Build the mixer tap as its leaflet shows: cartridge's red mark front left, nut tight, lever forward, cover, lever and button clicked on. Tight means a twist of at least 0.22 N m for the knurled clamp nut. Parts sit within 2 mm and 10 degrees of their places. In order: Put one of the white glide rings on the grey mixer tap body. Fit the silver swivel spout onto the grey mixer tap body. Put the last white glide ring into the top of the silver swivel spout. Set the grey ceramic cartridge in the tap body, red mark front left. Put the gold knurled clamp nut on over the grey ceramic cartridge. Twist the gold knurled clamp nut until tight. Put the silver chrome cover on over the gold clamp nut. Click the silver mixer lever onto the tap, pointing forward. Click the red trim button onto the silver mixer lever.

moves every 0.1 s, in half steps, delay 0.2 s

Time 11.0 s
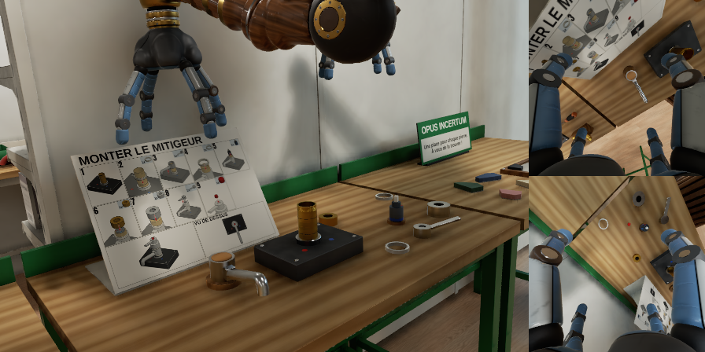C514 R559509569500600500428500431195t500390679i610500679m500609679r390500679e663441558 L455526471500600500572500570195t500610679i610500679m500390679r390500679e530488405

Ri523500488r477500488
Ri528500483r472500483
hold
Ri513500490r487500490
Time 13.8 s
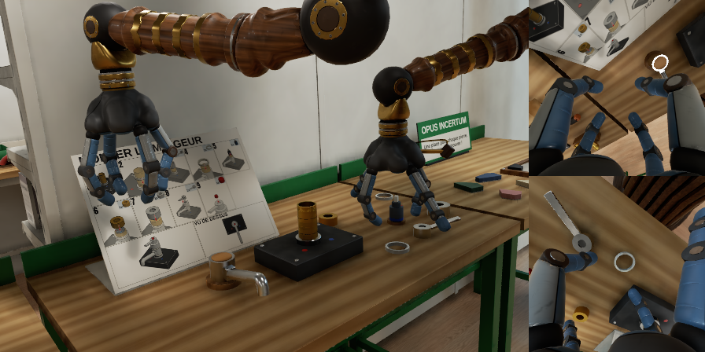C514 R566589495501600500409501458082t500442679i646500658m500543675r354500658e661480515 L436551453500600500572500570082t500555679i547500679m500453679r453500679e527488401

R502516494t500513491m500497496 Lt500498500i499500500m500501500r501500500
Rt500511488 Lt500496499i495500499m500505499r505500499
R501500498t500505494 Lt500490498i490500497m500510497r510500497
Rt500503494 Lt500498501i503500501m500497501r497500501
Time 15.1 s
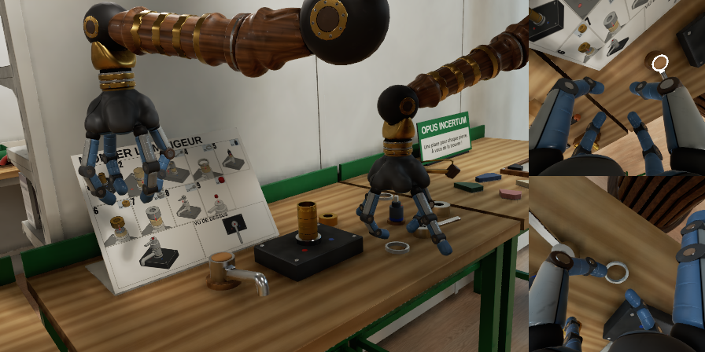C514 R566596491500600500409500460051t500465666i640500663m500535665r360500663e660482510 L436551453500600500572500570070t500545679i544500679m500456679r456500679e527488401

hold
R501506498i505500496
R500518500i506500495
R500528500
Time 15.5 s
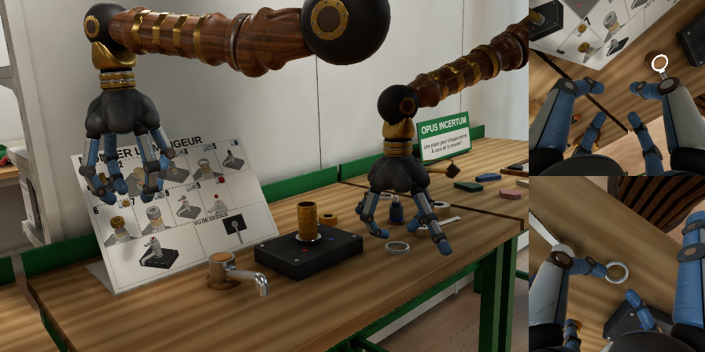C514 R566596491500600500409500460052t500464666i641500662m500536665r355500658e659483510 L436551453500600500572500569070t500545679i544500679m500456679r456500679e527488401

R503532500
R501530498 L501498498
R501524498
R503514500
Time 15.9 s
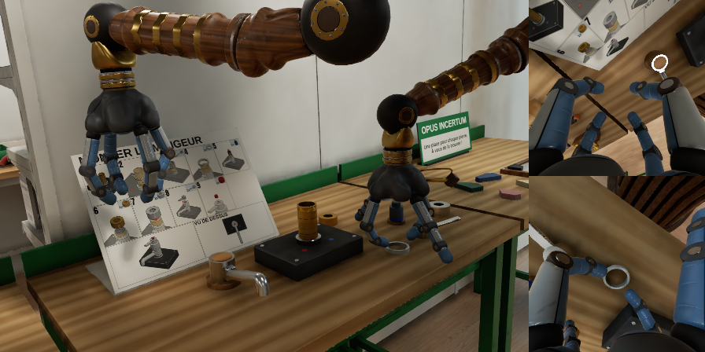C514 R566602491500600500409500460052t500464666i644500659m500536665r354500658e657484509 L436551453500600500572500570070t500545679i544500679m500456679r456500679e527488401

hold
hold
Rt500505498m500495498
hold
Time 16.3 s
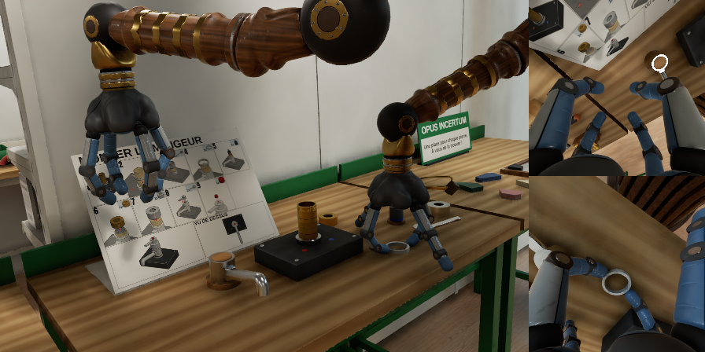C514 R566605491500600500409500460051t500465665i644500659m500536665r354500658e656484508 L436551453500600500572500570070t500545679i544500679m500456679r456500679e527488401

hold
R501500498t500498501i501500499m500499500
Rt500501500i499500501m500496498r502500502
Rt500502499i494500505m500494497r507500506
Rt500503499i491500508r510500508
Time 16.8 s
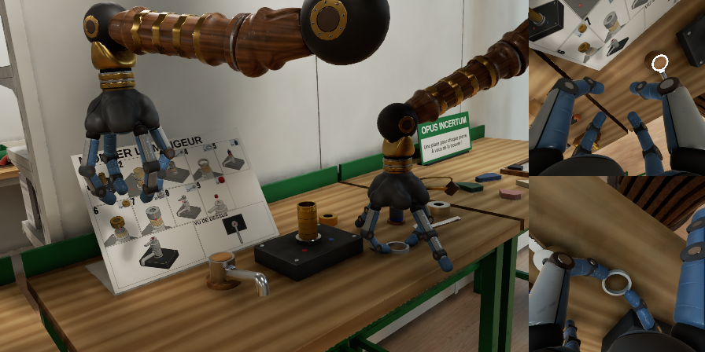C514 R566605491500600500409500460047t500467664i644500659m500534664r354500658e656484508 L436551453500600500572500570070t500545679i544500679m500456679r456500679e527488401

Rt500505496i491500507m500493495r509500507
R500490497i492500506m500493496r508500506
R497472495i493500505r508500506e504500498
R483454489r508500505
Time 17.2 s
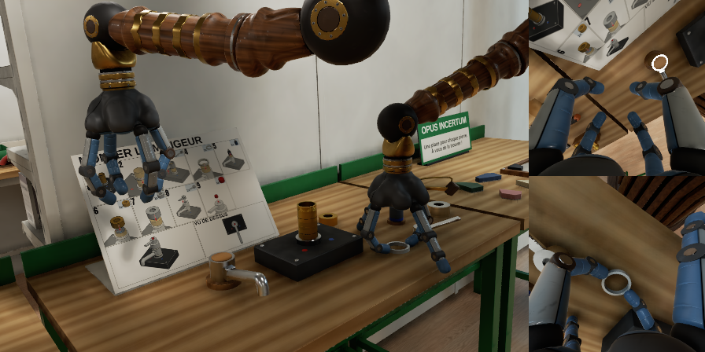C514 R566605491500600500409500460045t500467663i634500667m500532663r363500665e656484508 L436551453500600500572500570070t500545679i544500679m500456679r456500679e527488401

R464438478r507500505
R448432469501500498500
R438432469t500504498i501500499r505500503
R431434473r499500499e457520458
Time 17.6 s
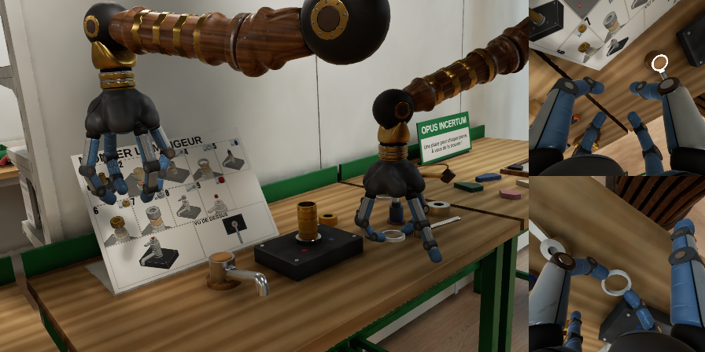C514 R561594488500600500409500459045t500467662i628500672m500532663r372500671e654485507 L436551453500600500572500570070t500545679i544500679m500456679r456500679e527488401

R427436478e453522447
R426440485r500500499e447520442
R426446495502500501500r503500502e443520434
R435454500r505500503e449516431
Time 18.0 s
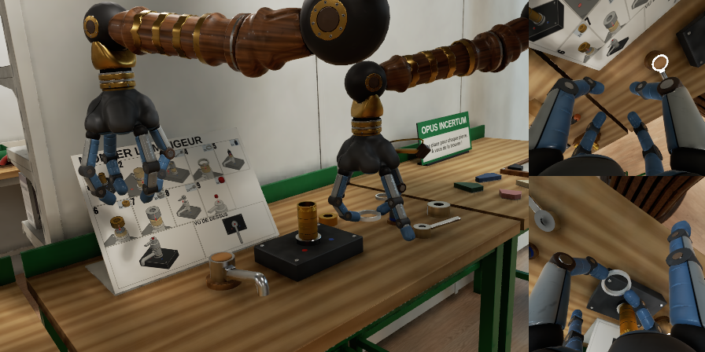C514 R545579482500600500409500459045t500467662i624500674m500532663r372500672e644489496 L436551453500600500572500570070t500545679i544500679m500456679r456500679e527488401

R456470502r506500503e461512444
R472484505r502500501e472506458
R478488508r502500501e476504467
R482488506r502500501e476500488
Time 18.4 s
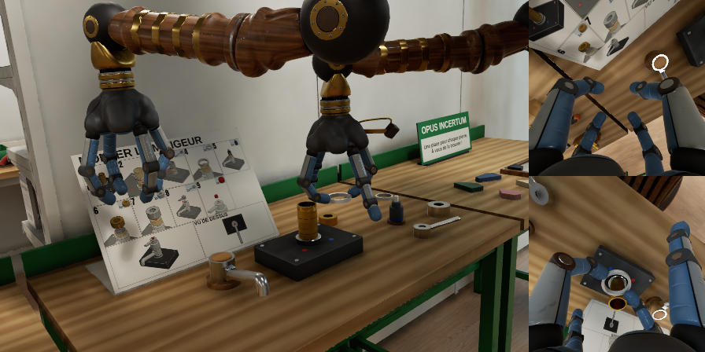C514 R532571483501600500409500460045t500467662i624500674m500532663r379500675e635492484 L436551453500600500572500570070t500545679i544500679m500456679r456500679e527488401

R481490505e476496516
R476488506e473490538
R470490511e464484561
R461498519e452474582
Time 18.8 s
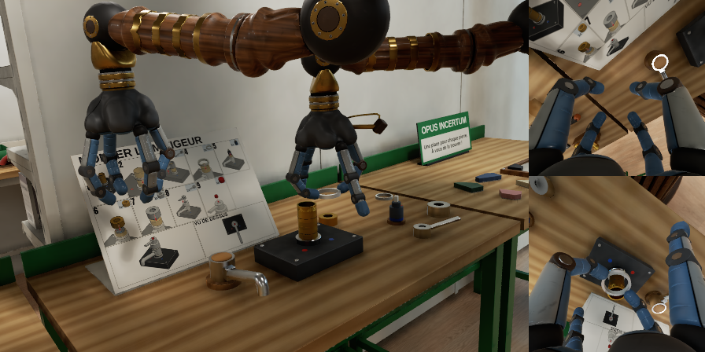C514 R528569484501600500408501460045t500467662i624500674m500532663r380500676e631491483 L436551453500600500572500569070t500545679i544500679m500456679r456500679e527488401

R458504519e448472568
R472510515e464484530
R489514507e486498501
R502510501
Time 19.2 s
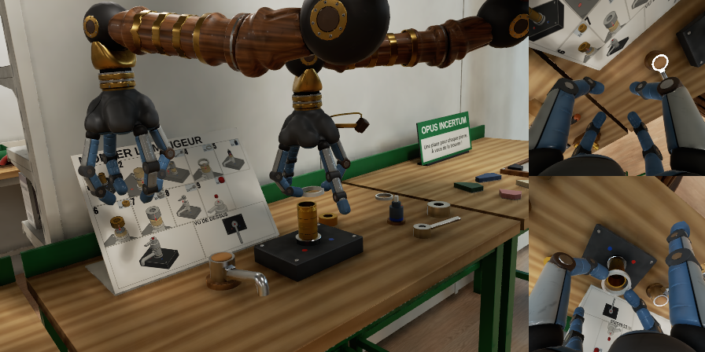C514 R519569487501600501408501460045t500467662i624500674m500532663r381500676e622487497 L436551453500600500572500570070t500545679i544500679m500456679r456500679e527488401

R504504498
hold
hold
hold
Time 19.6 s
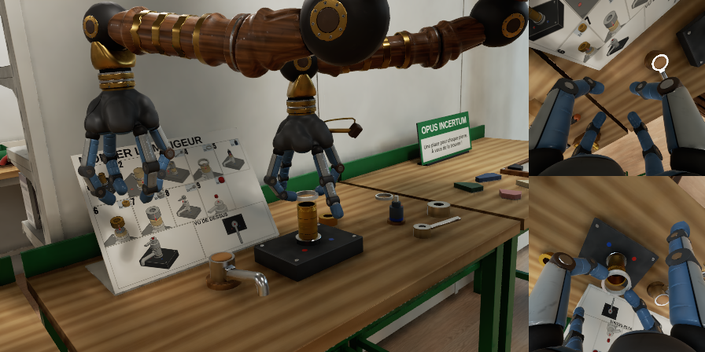C514 R517571488500600500409500460045t500467662i624500674m500532663r381500676e620487497 L436551452500600500572500570070t500545679i544500679m500456679r456500679e527488400

hold
hold
hold
hold
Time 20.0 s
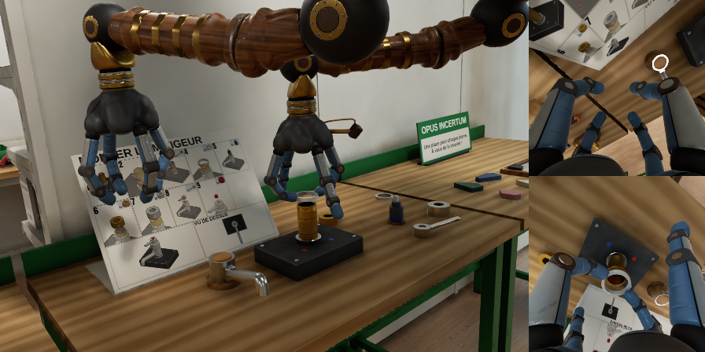C514 R517571488500600500409500460045t500467662i624500674m500532663r381500676e620487497 L436551453500600500572500570070t500545679i544500679m500456679r456500679e527488400

hold
R504500501
hold
hold
hold
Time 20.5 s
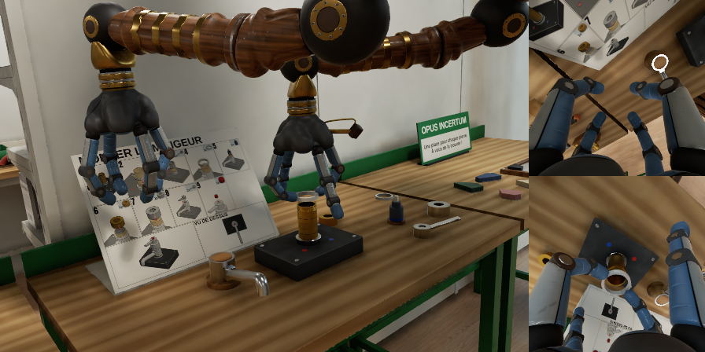C514 R517571488500600500409500460045t500467662i624500674m500532663r381500676e620487497 L436551453500600500572500570070t500545679i544500679m500456679r456500679e527488400

R504500498
R503506500499500502500
R504510501
R504510501500500503500
R503510500
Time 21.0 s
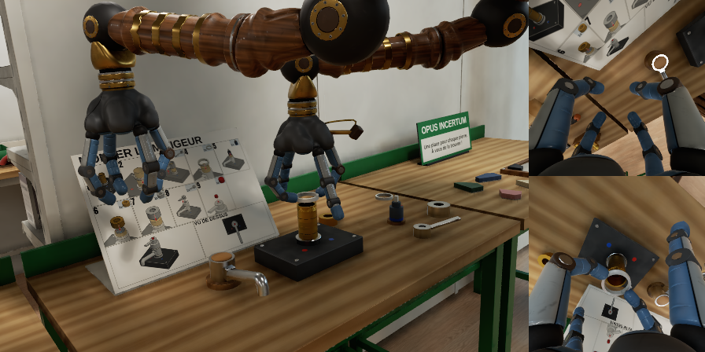C514 R517572488500600500409500460045t500467662i624500674m500532663r381500676e621487497 L436551453500600500572500570070t500545679i544500679m500456679r456500679e527488400

R503510500
R503508500
R503508500
R503510500
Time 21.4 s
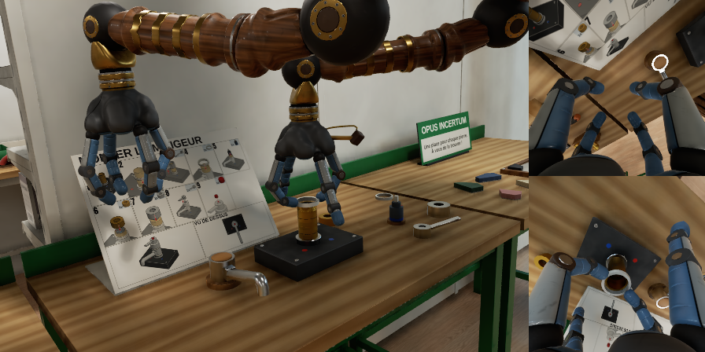C514 R517575488499600500409499460045t500467662i624500674m500532663r381500676e621487496 L436551453500600500572500570070t500545679i544500679m500456679r456500679e527488400

R503510500
R503510500
R503508500
R503508500499500502500
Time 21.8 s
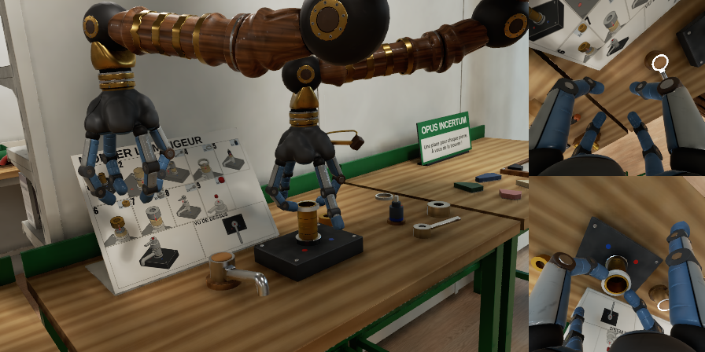C514 R517577488499600500409499460045t500467662i624500674m500532663r381500676e620487496 L436551453500600500572500570070t500545679i544500679m500456679r456500679e527488400

R504510501
R504510501
R503510500
R503510500
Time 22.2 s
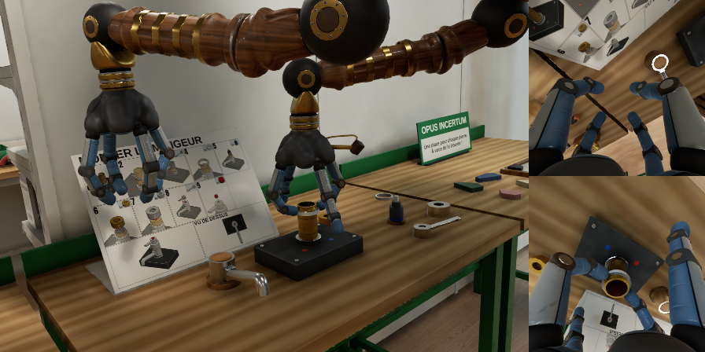C514 R517580488498600500409498460045t500467662i624500674m500532663r381500676e620487496 L436551453500600500572500570070t500545679i544500679m500456679r456500679e527488400

R503510500
R503508500
R504508498
R504510498
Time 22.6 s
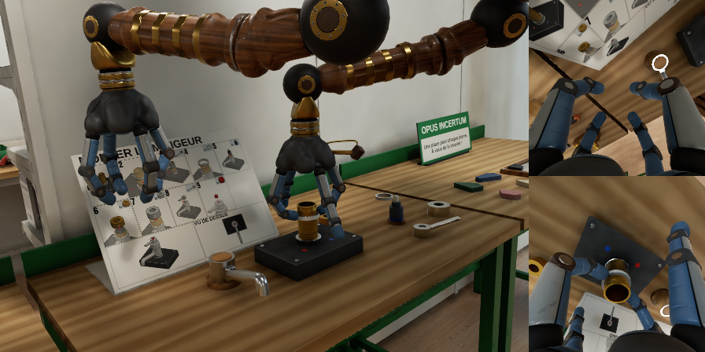C514 R517582488498600500409498460045t500467662i624500674m500532663r381500676e620487496 L436551453500600500572500570070t500545679i544500679m500456679r456500679e527488400

R503510500
R503510500
R503510500
R503508500
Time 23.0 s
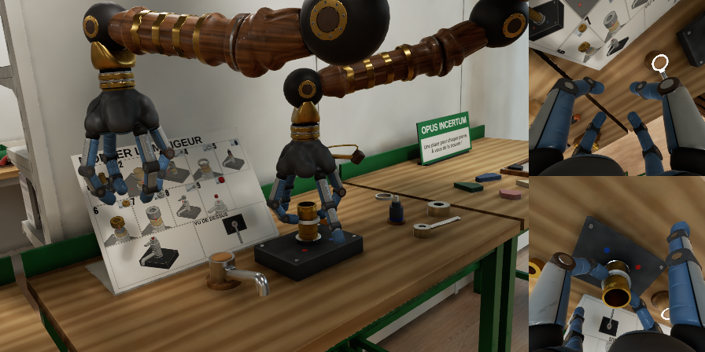C514 R517585488498600500409498460045t500467662i624500674m500532663r381500676e619487495 L436551453500600500572500570070t500545679i544500679m500456679r456500679e527488400

R504508501
R504510501
R503510500
R503510500
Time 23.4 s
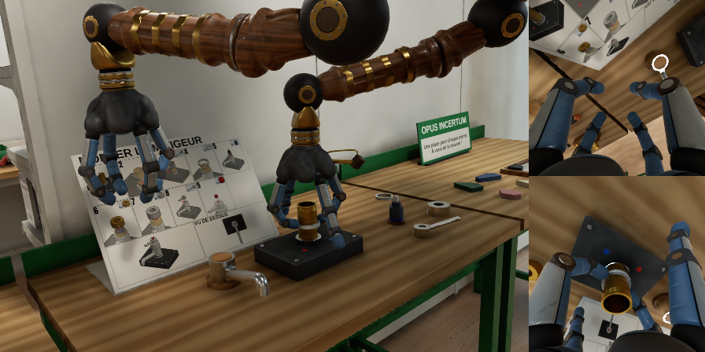C514 R517587488498600500409498460045t500467662i624500674m500532663r381500676e619487495 L436551453500600500572500570070t500545679i544500679m500456679r456500679e527488400

R504510501
R504508501
R503508500
R503510500
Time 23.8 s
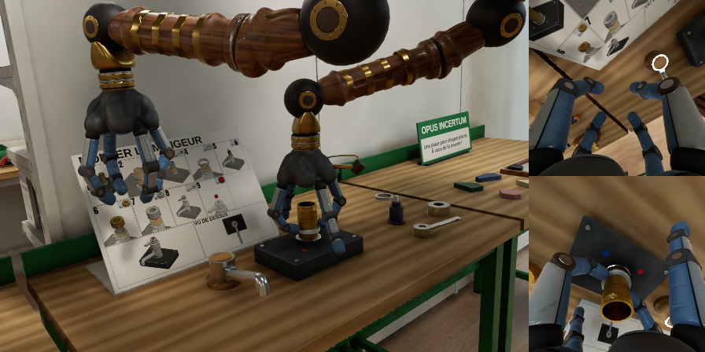C514 R517590488498600500409498460045t500467662i624500674m500532663r381500676e618487495 L436551453500600500572500570070t500545679i544500679m500456679r456500679e527488400

R503510500
R504510501
R502508501
hold
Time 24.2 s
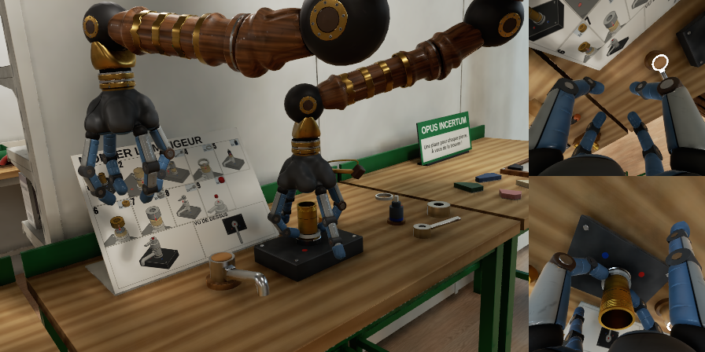C514 R517592488498600500409498460045t500468662i624500674m500532663r381500676e617486495 L436551453500600500572500570070t500545679i544500679m500456679r456500679e527488400

hold
R506498500m500495497r501500500
Rt500502499i502500499m500497499
R503496500t500500501i501500500m501500500r499500500
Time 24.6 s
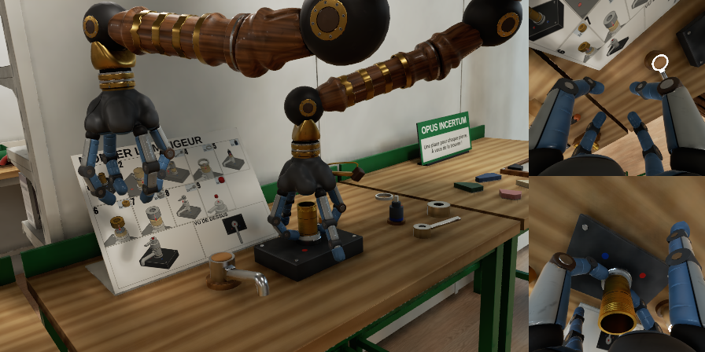C514 R517593488498600500409498460045t500468662i624500674m500532663r381500676e616486496 L436551453500600500572500570070t500545679i544500679m500456679r456500679e527488400

R503494500t500499502m500501500r499500500
R503492500t500498502m500501501
R503490500t500497504i499500501m500502502
R503474500t500494507i501500499m500505507r497500498
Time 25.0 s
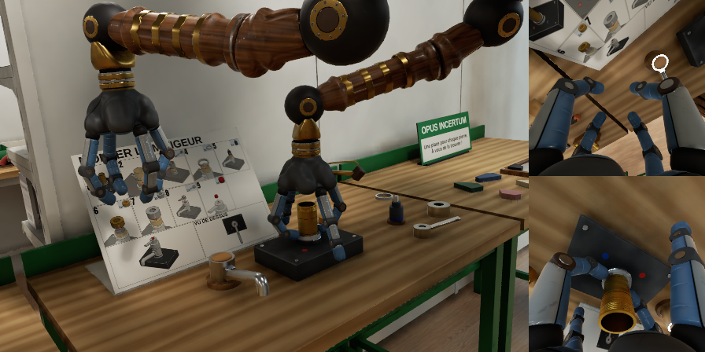C514 R517593488498600500409498460047t500467664i624500674m501533663r380500676e617486495 L436551453500600500572500570070t500545679i544500679m500456679r456500679e527488400

R503452500t500497505i507500496m500504506r491500495e508498509 L504500501500502500500
R503428500t500499502i513500491m500503504r485500491 L519506505500512500500
R504414501t500498501i517500488r484500490 L535516511500526500500
R515418510t500500499i514500489r487500491 L552528515502542501500
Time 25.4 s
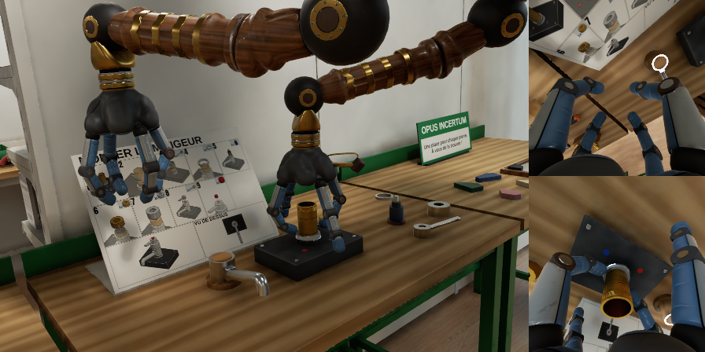C514 R517584488498600500409498460057t500462670i627500672m500538669r375500673e620487496 L437551453500600500573500568070t500545679i544500679m500456679r456500679e527488400

R528430526t500501498i510500492r490500492 L567538520502552501500
R544444547t500500499i505500495e536516463 L574546523500556500500
R559454563500500497500i505500496r495500496e537524416 L575548526500560500500
R569464573r495500496e525522393 L574552523500560500500
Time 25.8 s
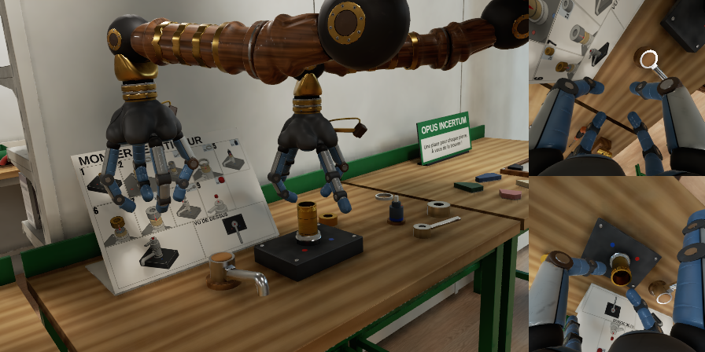C514 R521567492497600500409497459056t500463669i642500661m500539670r360500663e628490490 L449559457500600500592500540070t500545679i544500679m500456679r456500679e535491396

R573472575i505500496 L573558522502558501500
R573476575r497500497 L569564521502554501500
R572478576504500495500i502500498 L560564519500548500500
R571482578r497500497 L539550512501532498500
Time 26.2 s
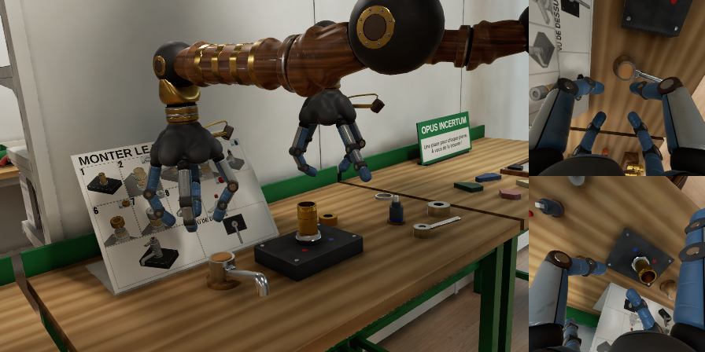C514 R533560507497600498409497459058t500461669i644500660m500539670r357500660e632493471 L463570462500600500600500500070t500545679i544500679m500456679r456500679e541492393

R571482580r496500496 L518532507503514500500
R572482579 L509516502
R572484579 L506504500500500500500
R572484576r495500496
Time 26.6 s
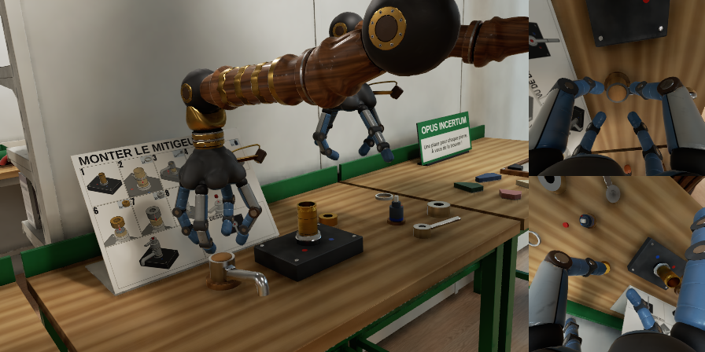C514 R548556524498600499409498459058t500461669i646500658m500539670r357500661e632493462 L471581465500600500597500475070t500545679i544500679m500456679r456500679e544493392

R571486578
R568488575r497500497
R563488568
R545492549
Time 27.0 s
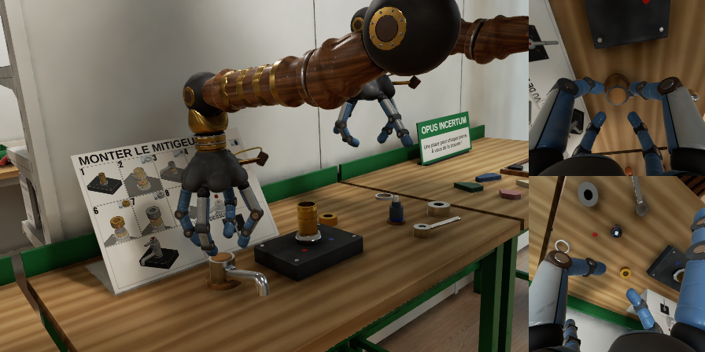C514 R563552542499600500409499459058t500461669i646500658m500539670r355500658e634493465 L472582465500600500597500475070t500545679i544500679m500456679r456500679e544493392

R528494529503500497500
R514496512
R504498501
R501500498500502500500
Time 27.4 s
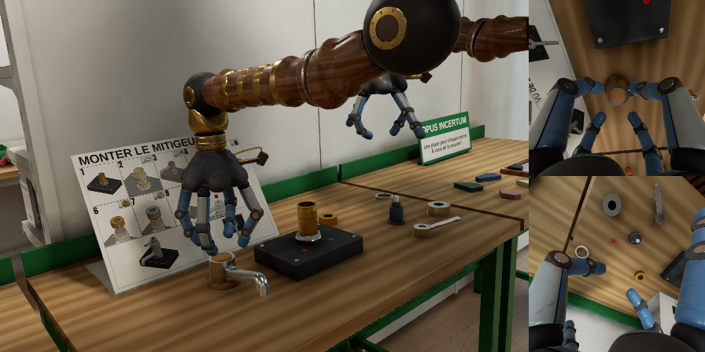C514 R573551554500600500409500459058t500461669i646500658m500539670r354500657e635493470 L472582465500600500597500475070t500545679i544500679m500456679r456500679e544493392

hold
R501498498500500500500
L501502498
L500516497
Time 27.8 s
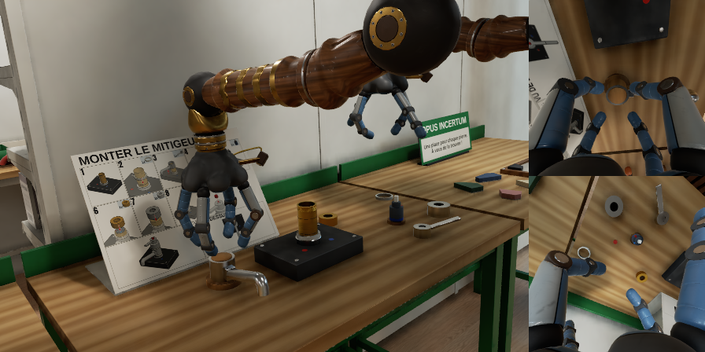C514 R574551554500600500408500460058t500461669i646500658m500539670r354500657e635493470 L472582465500600500597500475070t500545679i544500679m500456679r456500679e544493392

L498532496
L500542497
L501546498
L501540498
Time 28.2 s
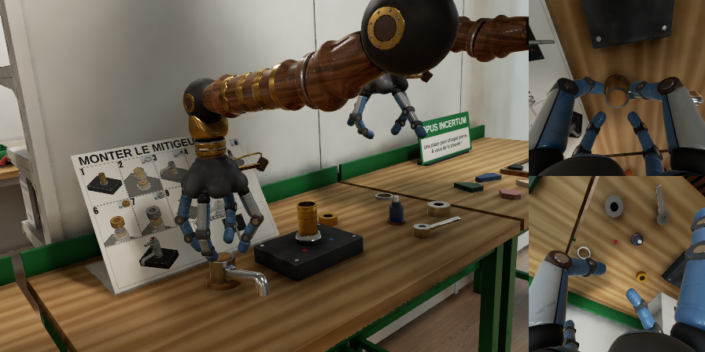C514 R574551554500600500409500460058t500461669i646500658m500539670r354500657e635493470 L472586465500600500597500475070t500545679i544500679m500456679r456500679e543492393

L503530497
L503514497
L501502498
hold
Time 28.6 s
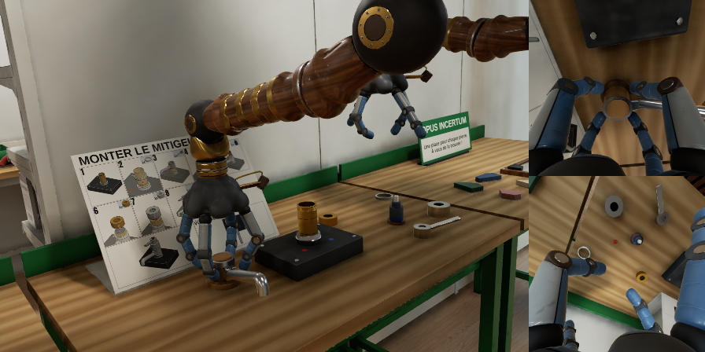C514 R574551554500600500409500460058t500461669i646500658m500539670r354500657e635493470 L472595465500600500597500475070t500545679i544500679m500456679r456500679e541492394

hold
Lt500497500i498500500m500502500r502500500
Lt500495500i496500500m500504500r504500500
Lt500495500i496500500m500504500r504500500
Lt500495500i496500500m500504500r504500500
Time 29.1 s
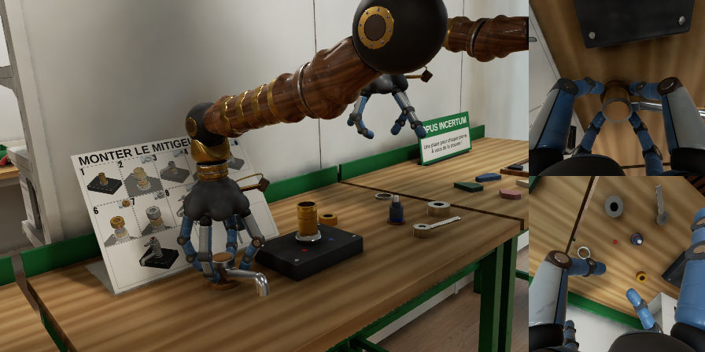C514 R574551554500600500409500460058t500461669i646500658m500539670r354500657e635493470 L472596465500600500597500475066t500543679i543500679m500457679r457500679e541492394

Lt500495500i496500500m500504500r504500500
Lt500495500i496500500m500504500r504500500
Lt500495500i496500500m500504500r504500500
Lt500495500i496500500m500504500r504500500
